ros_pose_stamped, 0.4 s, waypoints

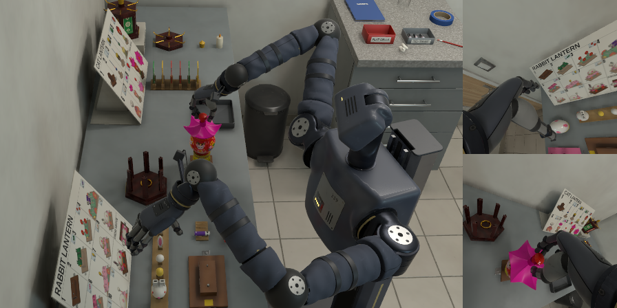R 304 -518 226, -1 0 -100, 66 -75 -1, 29, tips 15 25 124, 24 69 125, 6 69 125, -10 40 66, -22 39 58. L 609 20 342, 0 0 -100, -100 0 0, 96, tips 15 12 123, 21 -106 124, 4 -106 125, -13 -107 122, -28 -104 102. Base. Camera 804 872 1429, -30 -67 -68, -93 35 6
right_pose: {position: {x: 0.3041, y: -0.5179, z: 0.2260}, orientation: {x: -0.936, y: -0.353, z: 0.003, w: 0.002}}
right_gripper: {position: 0.0290}
right_thumb: {thumb_x: 0.0152, thumb_y: 0.0247, thumb_z: 0.1244}
right_index: {index_x: 0.0241, index_y: 0.0687, index_z: 0.1253}
right_middle: {middle_x: 0.0063, middle_y: 0.0688, middle_z: 0.1252}
right_ring: {ring_x: -0.0101, ring_y: 0.0404, ring_z: 0.0655}
right_little: {little_x: -0.0219, little_y: 0.0391, little_z: 0.0578}
left_pose: {position: {x: 0.6095, y: 0.0198, z: 0.3423}, orientation: {x: 0.707, y: -0.707, z: 0.000, w: 0.001}}
left_gripper: {position: 0.0960}
left_thumb: {thumb_x: 0.0150, thumb_y: 0.0120, thumb_z: 0.1231}
left_index: {index_x: 0.0211, index_y: -0.1057, index_z: 0.1242}
left_middle: {middle_x: 0.0040, middle_y: -0.1062, middle_z: 0.1253}
left_ring: {ring_x: -0.0126, ring_y: -0.1069, ring_z: 0.1215}
left_little: {little_x: -0.0281, little_y: -0.1044, little_z: 0.1022}
base: {forward: 0.0000, left: 0.0000, turn_left: 0.000}

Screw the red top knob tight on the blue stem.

right_pose: {position: {x: 0.3042, y: -0.5193, z: 0.2261}, orientation: {x: -0.779, y: -0.628, z: 0.001, w: 0.001}}
right_gripper: {position: 0.0288}
right_thumb: {thumb_x: 0.0152, thumb_y: 0.0251, thumb_z: 0.1244}
right_index: {index_x: 0.0241, index_y: 0.0688, index_z: 0.1252}
right_middle: {middle_x: 0.0063, middle_y: 0.0688, middle_z: 0.1251}
right_ring: {ring_x: -0.0102, ring_y: 0.0403, ring_z: 0.0653}
right_little: {little_x: -0.0216, little_y: 0.0392, little_z: 0.0582}
left_pose: {position: {x: 0.6100, y: 0.0196, z: 0.3421}, orientation: {x: 0.707, y: -0.707, z: -0.001, w: 0.000}}
base: {forward: 0.0000, left: 0.0001, turn_left: -0.001}
